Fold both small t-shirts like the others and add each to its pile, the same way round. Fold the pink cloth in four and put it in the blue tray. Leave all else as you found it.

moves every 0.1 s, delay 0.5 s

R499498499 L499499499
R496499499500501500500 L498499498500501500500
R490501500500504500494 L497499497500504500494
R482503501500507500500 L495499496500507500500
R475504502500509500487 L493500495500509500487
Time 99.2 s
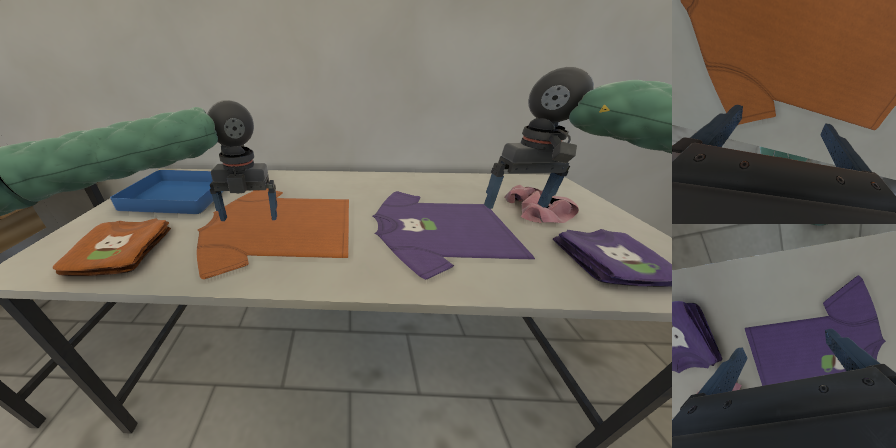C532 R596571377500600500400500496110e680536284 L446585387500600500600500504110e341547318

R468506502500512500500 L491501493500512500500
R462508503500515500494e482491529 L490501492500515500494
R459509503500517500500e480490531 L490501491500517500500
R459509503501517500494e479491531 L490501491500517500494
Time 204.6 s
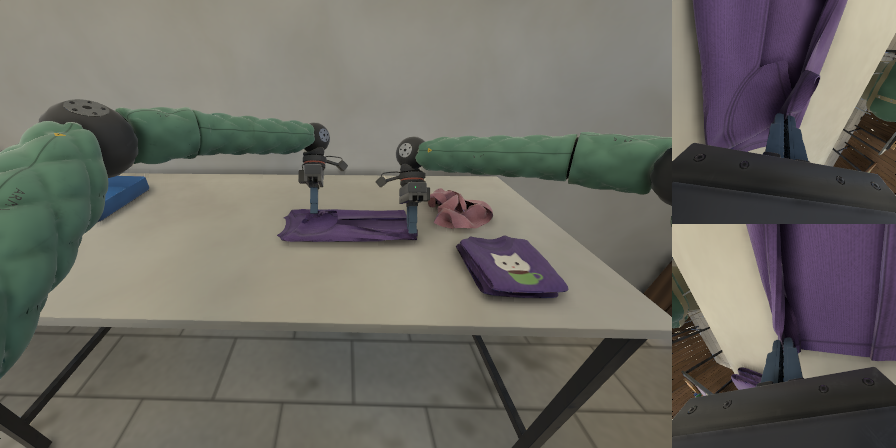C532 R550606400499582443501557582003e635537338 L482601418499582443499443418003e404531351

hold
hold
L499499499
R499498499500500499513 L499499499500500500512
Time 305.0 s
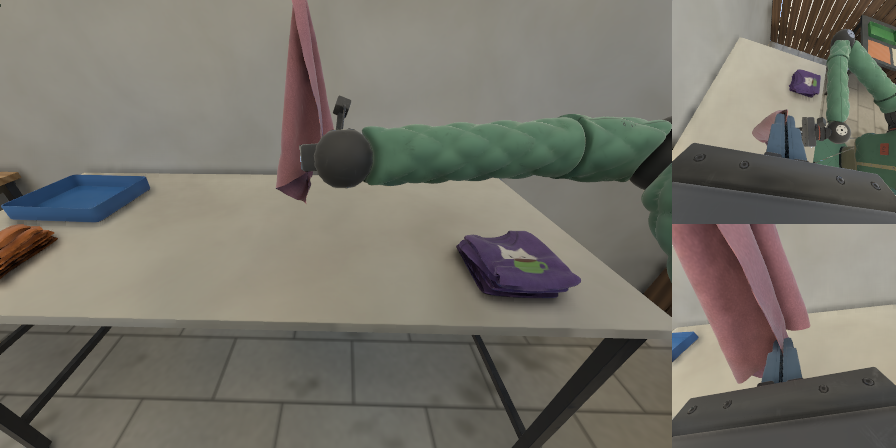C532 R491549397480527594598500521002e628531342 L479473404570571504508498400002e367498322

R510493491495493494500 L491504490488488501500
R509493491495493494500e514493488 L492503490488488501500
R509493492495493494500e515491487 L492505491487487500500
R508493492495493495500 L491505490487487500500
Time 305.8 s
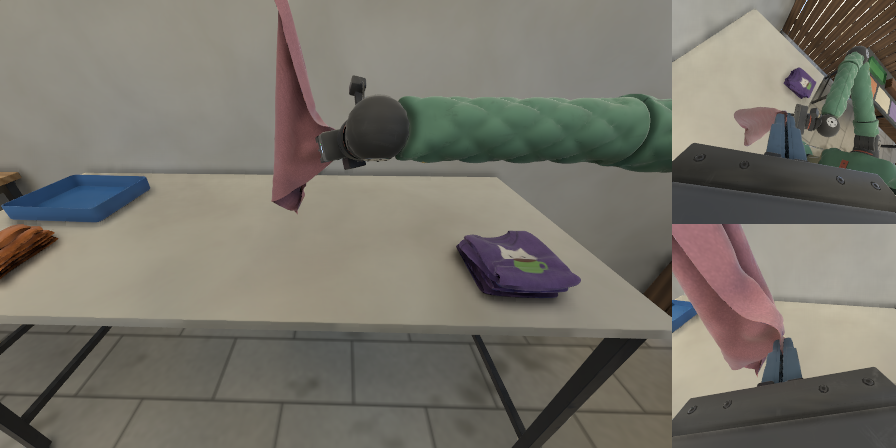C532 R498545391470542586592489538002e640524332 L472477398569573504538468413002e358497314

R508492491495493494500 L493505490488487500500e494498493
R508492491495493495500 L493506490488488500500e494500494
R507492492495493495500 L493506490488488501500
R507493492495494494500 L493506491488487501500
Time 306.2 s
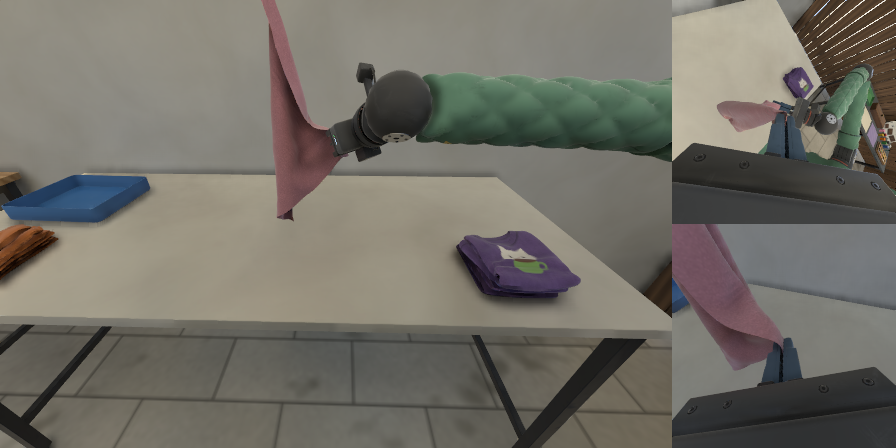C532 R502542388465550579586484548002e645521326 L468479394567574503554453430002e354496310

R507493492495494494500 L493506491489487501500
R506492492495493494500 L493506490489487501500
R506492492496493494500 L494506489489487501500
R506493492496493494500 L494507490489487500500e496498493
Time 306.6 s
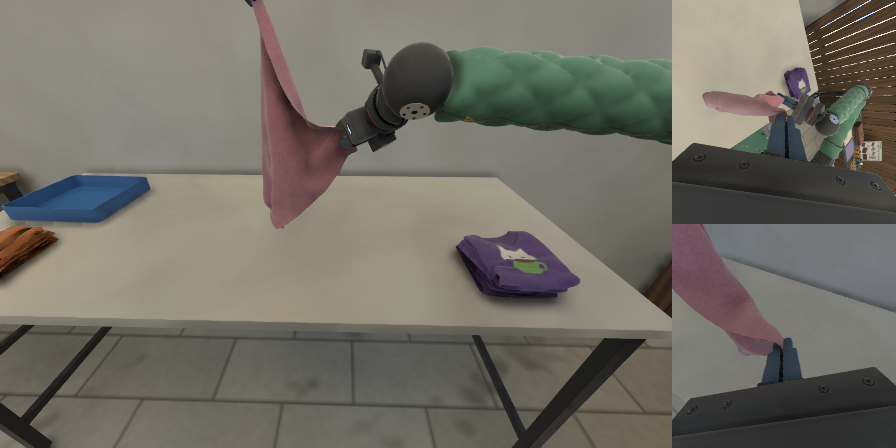C532 R504540385462558572580481557002e648519323 L465482391567574502565444448002e351495306

R506493491495493494500 L494507490488487500500
R506492491495493495500 L494507490488487501500
R506492492495494495500 L494507490489487501500
R506493492495494494500e498495500 L495508490489487501500
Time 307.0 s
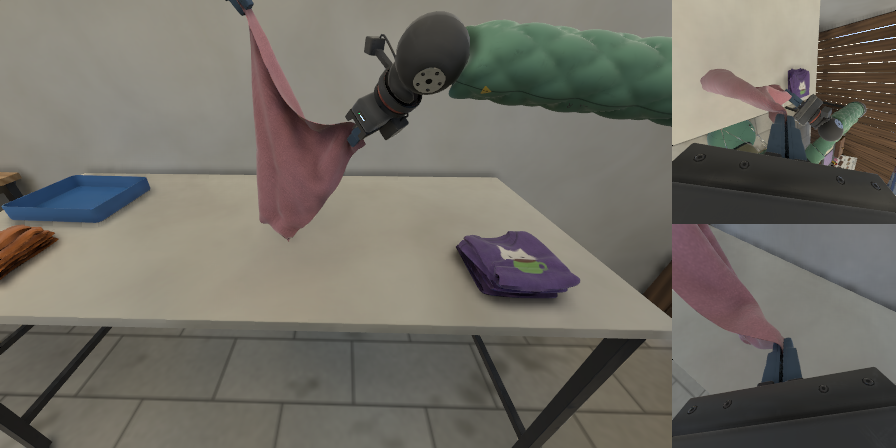C532 R508536382461568562571479567002e651516319 L462486387565576502574437476002e346495300

R506493491495493494500 L494507490488487501500
R506493491495493494500 L495508490489487501500
R506493492495493494500 L495508490489486501500e496498492
R505493492496493494500 L495508490489487501500e497497492
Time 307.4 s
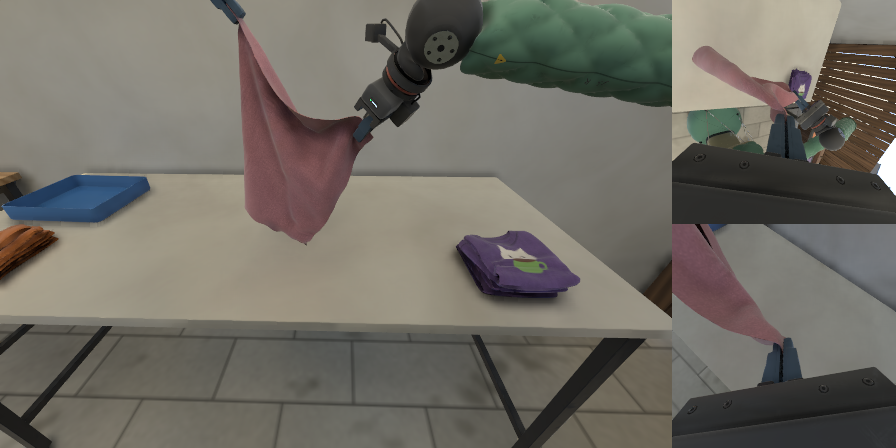C532 R510534378461575553562478576002e652515318 L459490383564577501577436503002e343494295

R506493492496493494500 L495508490489487501500e497498494
R506493492495494495500 L495509490489487501500
R505493492495494495500 L495509490489486501500
R505493492495493494500 L495509490489486501500
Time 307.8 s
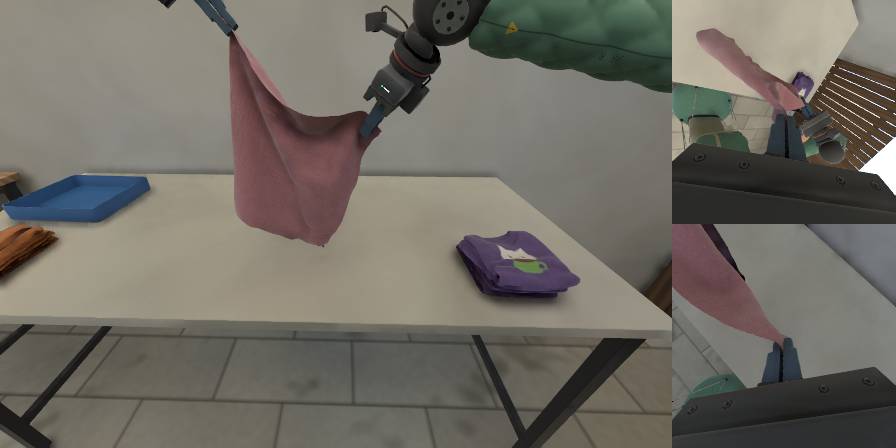C532 R513531375463582544552479583002e651512317 L456494379563578501574440529002e340493290

R505493491495493494500 L496510490489487501500
R505494492496493494500 L496510490490487501500e498498494
R505494492496493494500 L496510490490486501500e498497493
R505493491495493494500 L496510490489486501500e498498494
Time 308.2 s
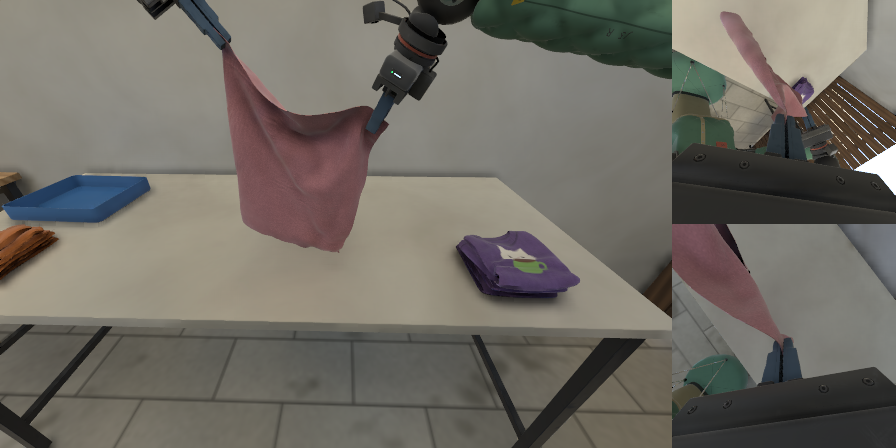C532 R515529372466588534542481589002e650511317 L454499375562579501566448554002e337492286

R505493492495494494500 L496511490489486501500
R504493492495494495500 L496511490490486501500
R504493492495493495500 L497511490490486501500e496507500
R504493492495493494500 L497512490489486501500e495512504
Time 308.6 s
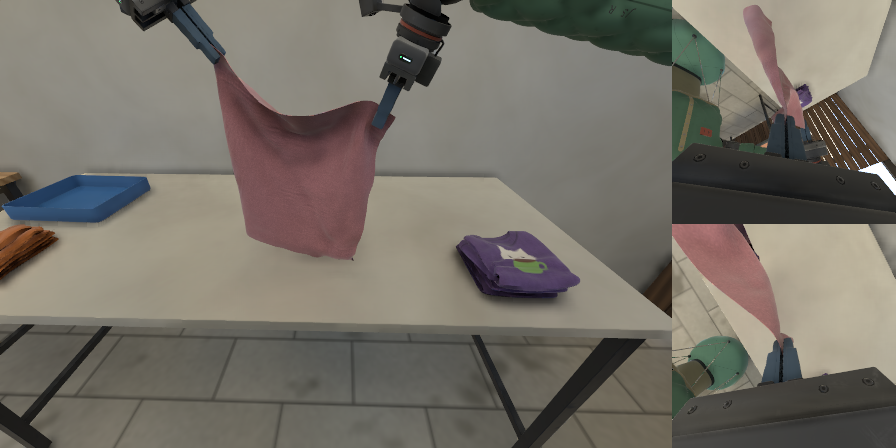C532 R517527369471592525531484594002e649509318 L452503372561579500555458572002e336492282

R504494492495493494500 L497513490489487501500
R503494492496493494500 L497513490490487501500
R504494491496494495500 L498512489490486502500
R504494492496494495500 L499511490491487502500
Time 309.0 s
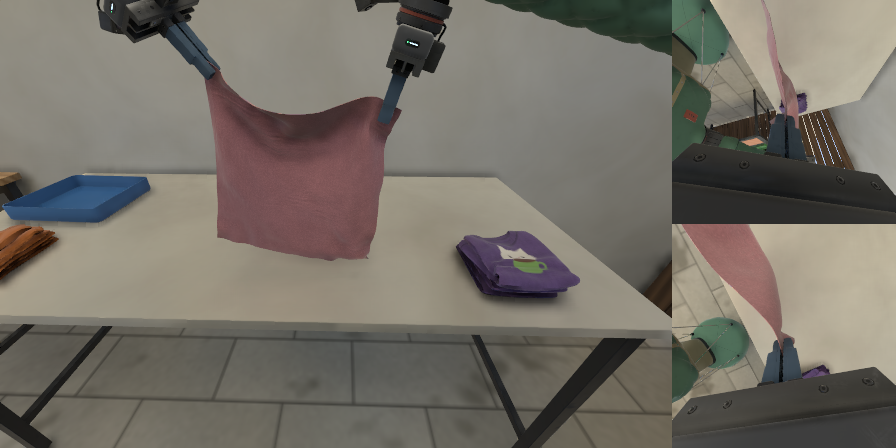C532 R519524366478596515519490598002e645507320 L450509368560580500536473589002e333492277

R503495494496495496500 L500509492493490501500
R502497496497496497500 L500507495495493500500
R502498497498498498500e496498503 L500504497496495500500
R502498497 L501502497
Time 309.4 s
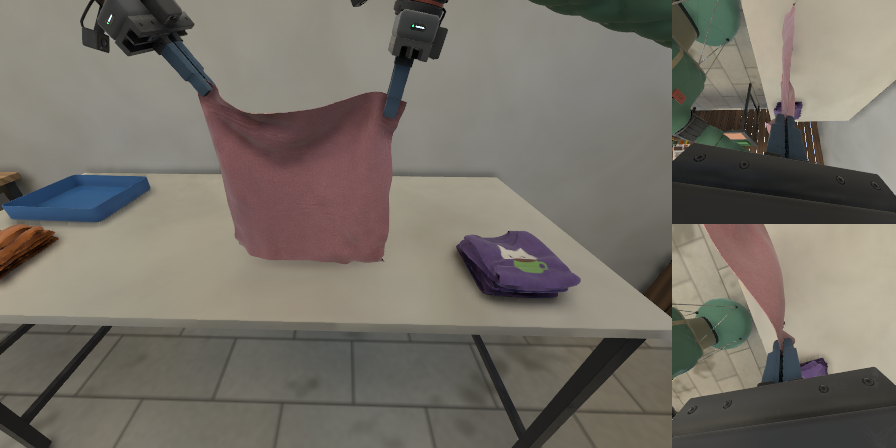C532 R520521363485599506508495600002e642504321 L448515364558581499517489598002e330494274

hold
hold
R501499499500499500500 L501498499
hold
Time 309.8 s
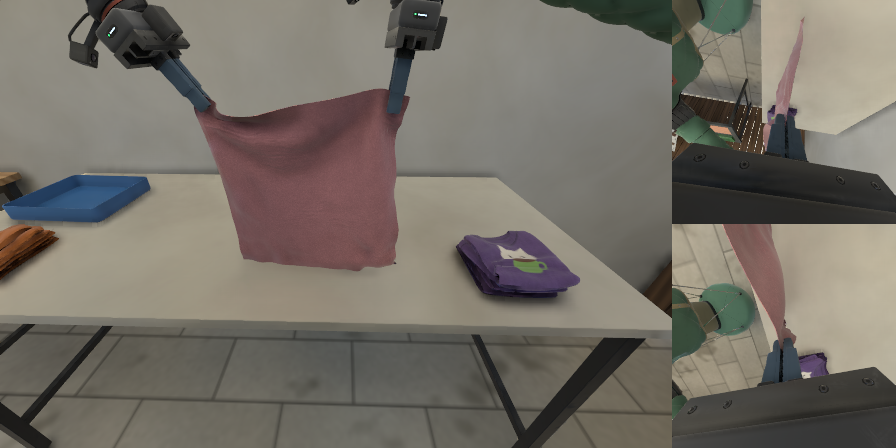C532 R521520361491600500502500600002e640503322 L448519361558582499503499600002e329495272

hold
R501498499
hold
L502498499
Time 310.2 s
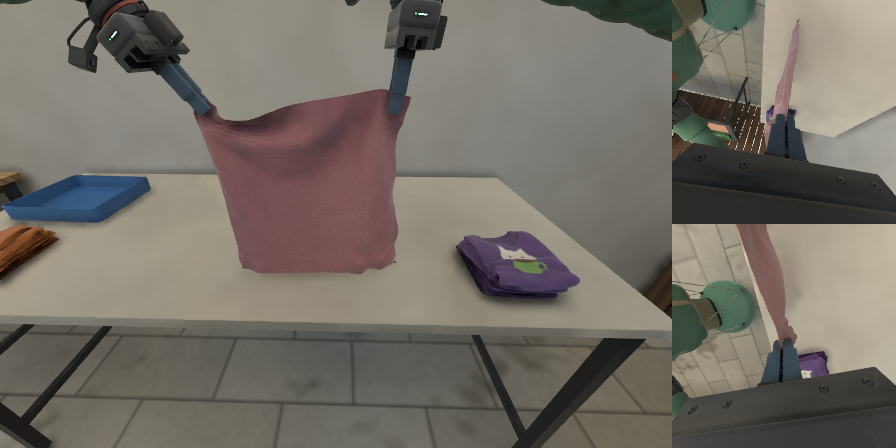C532 R521520360491600500501501600002e640502322 L448520361558582499502500600002e329495272

R502498499 L503498499
L503499499
L502499499500499500500
hold
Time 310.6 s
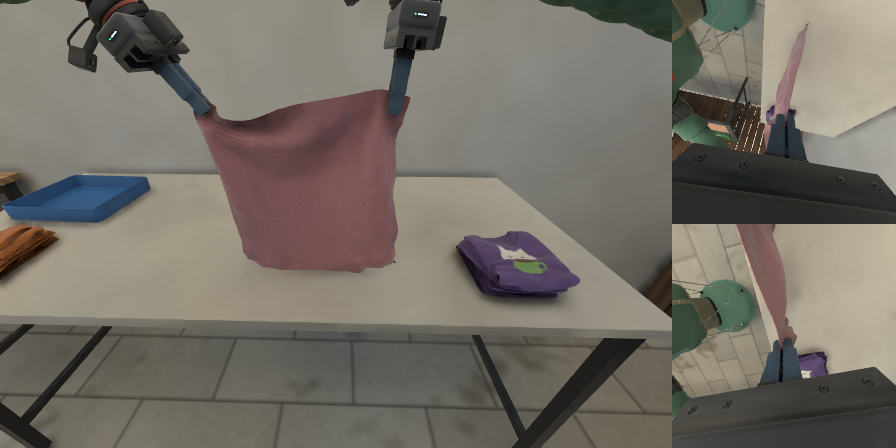C532 R521520360491600499501501600002e640502322 L448520361558582499502500600002e329495272

hold
hold
hold
hold
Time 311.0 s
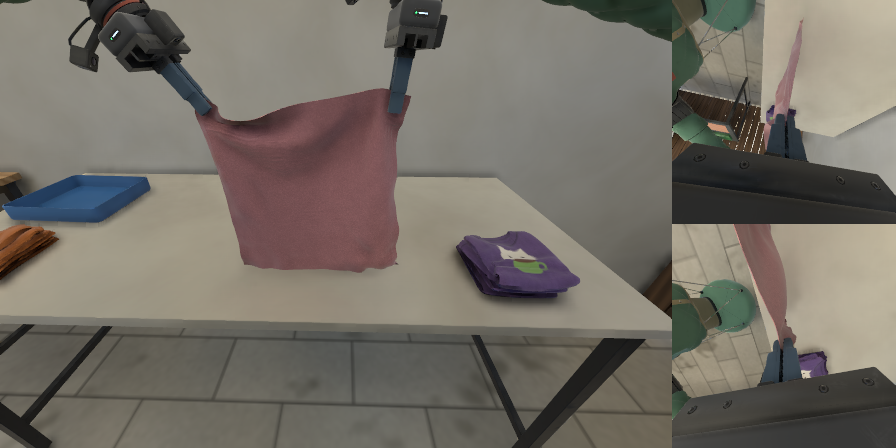C532 R521520360491600499501501600002e640502322 L448520361558582499501500600002e329495272

hold
hold
hold
hold
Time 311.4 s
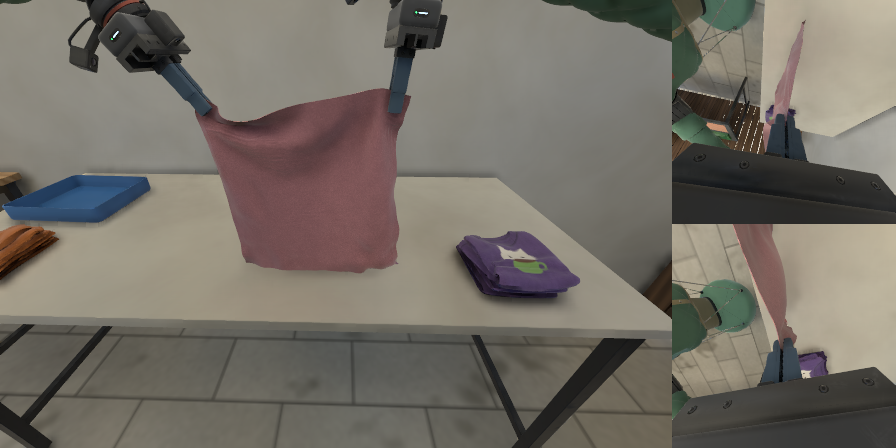C532 R521520360491600499501501600002e640502322 L448520361558582500501500600002e329495272

hold
hold
hold
R502499503 L501497503
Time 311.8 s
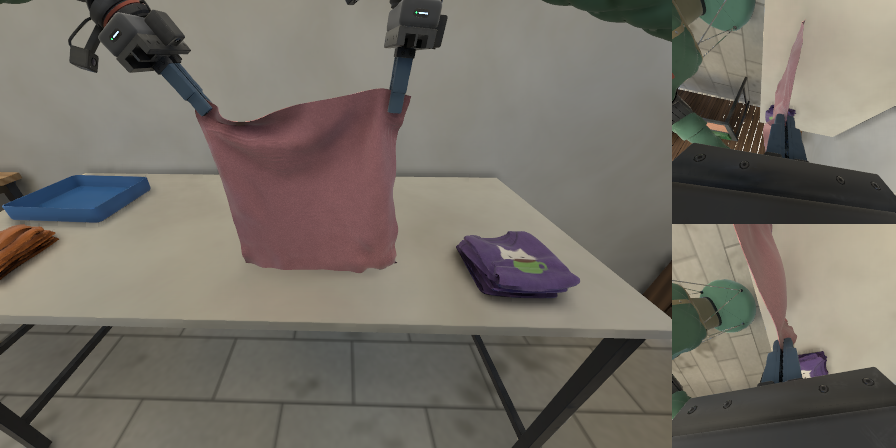C532 R521520360491600499501501600002e640502322 L448520361558582500501500600002e329495272

R502499509501500499500 L501496509
R503499515501500498500 L501497516501500499500e508497513
R503500520501500498500 L500498521e508499515
R503500527502500498500 L499499526502500499500e506510524
R503500531502500497500 L499499531502500498500e507513528
R503500532502500497500 L499500532502500498500
R503500532503500497500 L500499532502500499500
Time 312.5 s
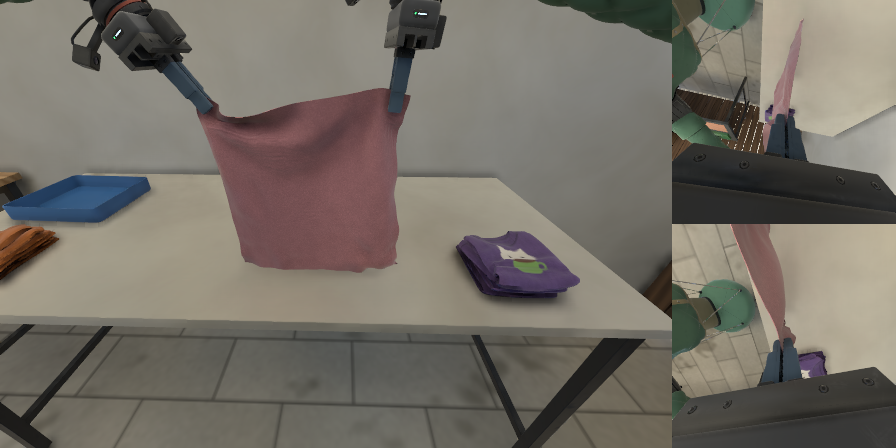C532 R522520364493600500501500600002e639503324 L448520364558582500501500600002e330494274

R504499531503500498500e486501511 L501499532502499499500
R504499531502500499500e486501511 L501500531502499499500
R503500532502500499500e485503512 L501500532503500499500
R501501533503500499500e484504513 L501500532
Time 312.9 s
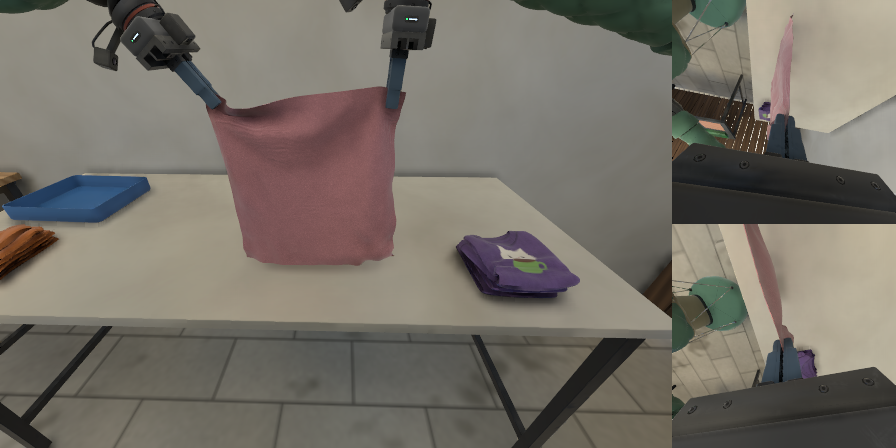C532 R522520376496600502501498600002e634503327 L447520377560580501501498600002e333497283

R501501533e484505513 L501501533502499500500
R502501533502500500500e484505513 L502500533502499500500
R502501532503500500500 L502500532502500500500
R502501532503500500500 L502500532503500500500e520503527
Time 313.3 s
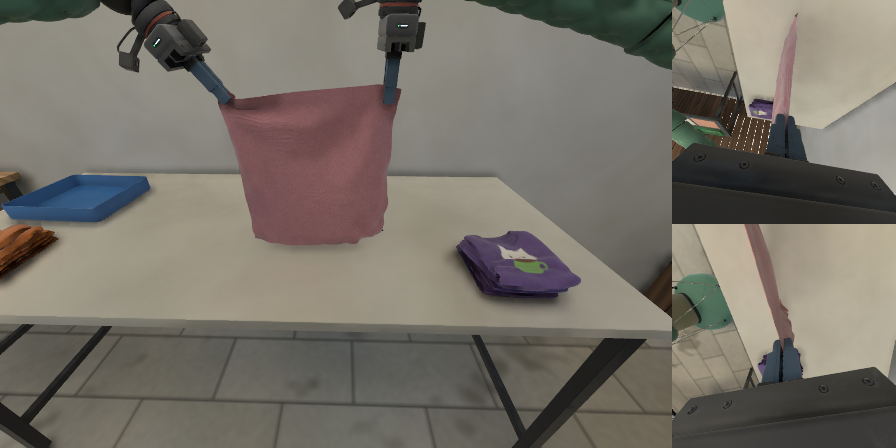C532 R523521391499600505501495600002e629502330 L447520391561579503501495600002e338497291

R501502532 L501502533e521503526
R501502533502499500500 L501502533502499500500
R502502533503500500500 L502502532502500500500e519516531
R501503532503500500500 L502502531503500500500e518520532
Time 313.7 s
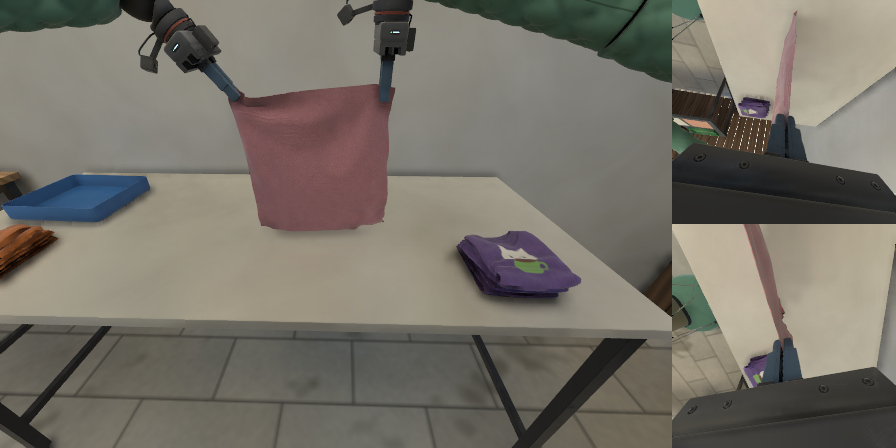C532 R524522406500600507501493600002e624503334 L447521406562579505501492600002e345497299

R501502527 L501503527
R501501521502500500500 L501501522502499500500
R502499515 L502499516
R502500510502500500500 L502499510
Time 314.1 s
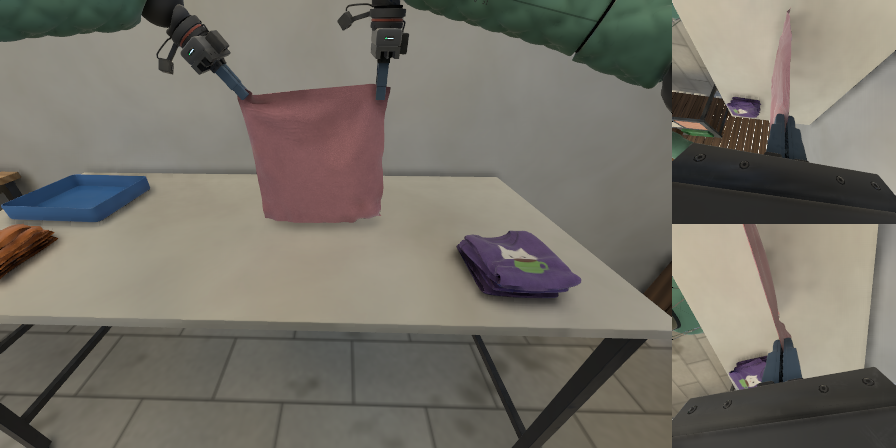C532 R524523419500600510501490600002e619504337 L447522419562578507501490599002e350497306

R501502503 L501501503501500500500
R501505496 L501505496
R501508491501500500500 L501509491501500500500
R500511488 L501511488e496506500
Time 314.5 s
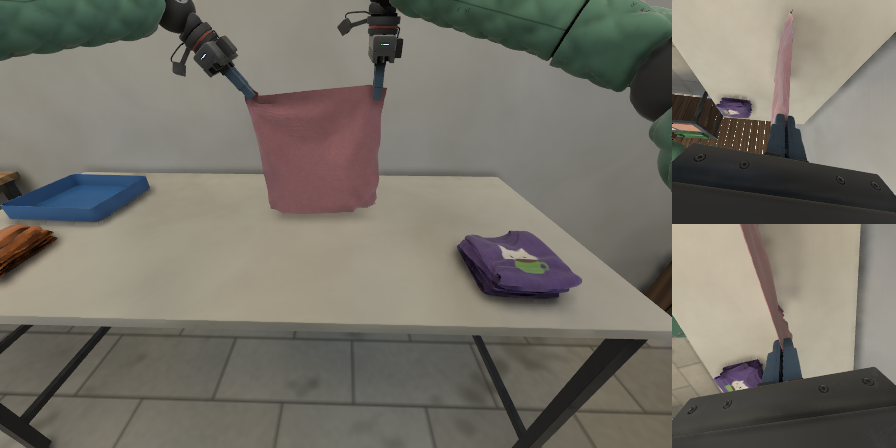C532 R524525432500599512501488599002e612505341 L447524433562578510501487599002e357503315

R501515485 L501514485501500500500e494506498
R501517482501500501500 L501516482
R501516480 L500516480
R501515478501499500500 L501515478501500500500
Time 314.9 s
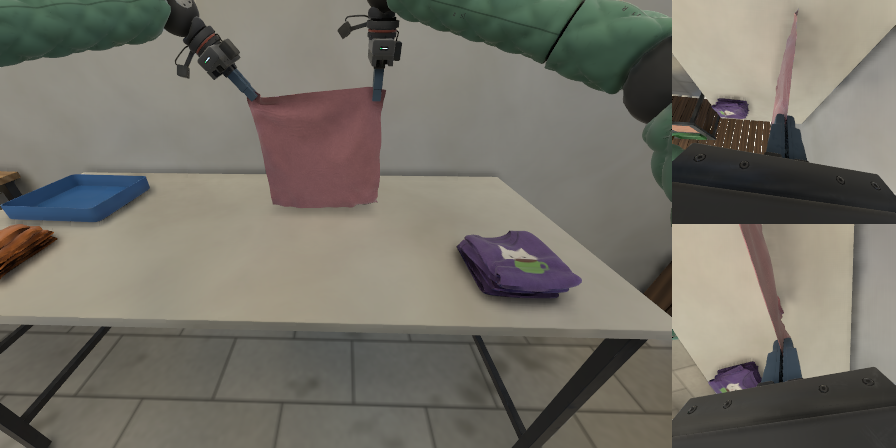C532 R524527433500599514501486599002e614507341 L447526434562578511501486599002e355504315

R500514478e509507498 L500514478
R501513477 L500513477
R501513477500500500500 L501512477
R501513477 L501512477501500500500e491505493
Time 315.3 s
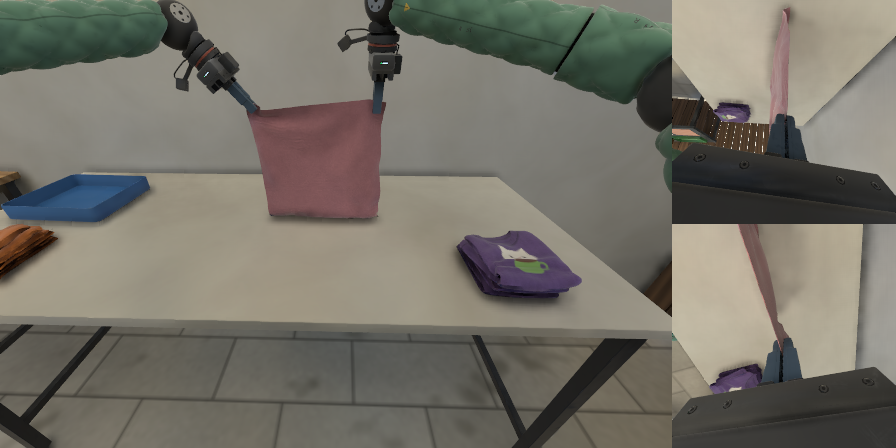C532 R524533428500599515501485599002e618509340 L447532428562578512501484599002e351505312

R501513477 L501513477
R501513477 L501512476
R501514477500500500500 L501513477
R501514477 L500514478
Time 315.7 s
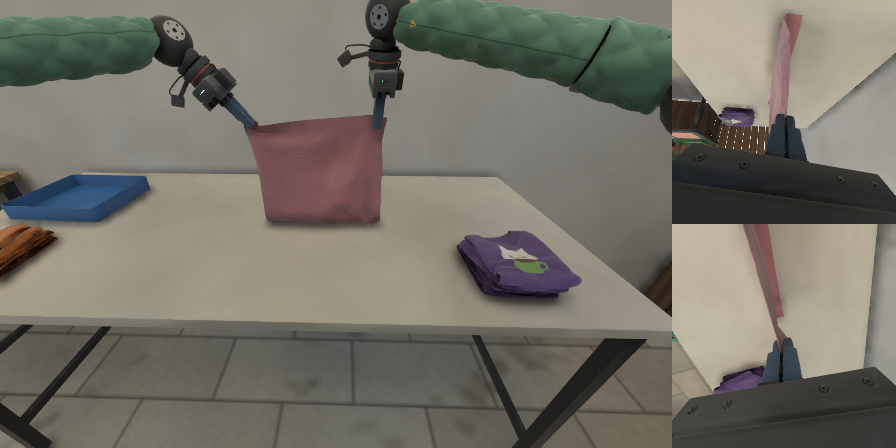C532 R524540418500599516501484599002e625511337 L447539419562578512501483599002e344508306

R500515477 L500515478
R501515478 L500515478e494506495
R501515479 L501515478e495504495
R501515478 L501515478
